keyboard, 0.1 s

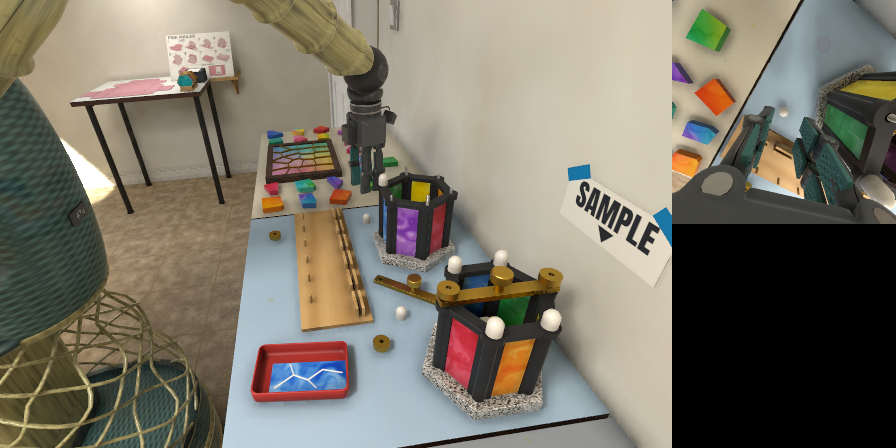R 48 368 766, 0 100 -1, 40 0 -92, 36. Camera 480, -3 53 85, 100 5 0

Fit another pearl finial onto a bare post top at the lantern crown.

> f12 e2
